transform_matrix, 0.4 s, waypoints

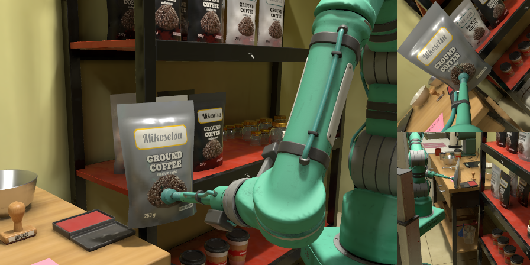R 481 7 96, 54 -81 -24, -76 -34 -56, 0. Camera 447 723 351, -3 -98 -18, -100 3 1
matrix: -0.368 -0.757 0.540 0.481 -0.486 -0.339 -0.806 0.007 0.793 -0.559 -0.243 0.096; gripper: 0.000

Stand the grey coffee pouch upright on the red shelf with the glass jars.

matrix: -0.453 -0.861 0.230 0.383 -0.528 0.051 -0.848 -0.106 0.718 -0.505 -0.478 0.081
